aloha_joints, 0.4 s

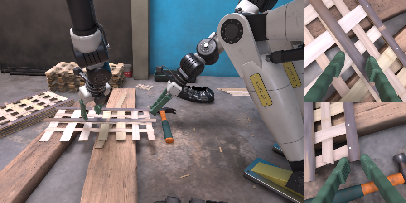R joints 71 -14 -91 30 4 -20 48, 542 164 75, 42 41 -81, 72 -70 2, 21. L joints 92 44 -118 70 9 -21 -69, 626 415 110, 53 -7 -84, 4 -99 10, 40. Torso joints 24. Camera -146 745 535, 70 -58 -42, -64 -77 0
[1.602, 0.761, -2.052, 1.214, 0.162, -0.372, -1.204, 0.32, 1.243, -0.253, -1.590, 0.518, 0.073, -0.343, 0.837, 0.17, 0.024]

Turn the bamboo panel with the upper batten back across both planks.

[1.577, 0.764, -2.148, 1.088, 0.366, -0.126, -1.427, 0.32, 1.244, -0.252, -1.588, 0.519, 0.070, -0.342, 0.838, 0.00, 0.024]
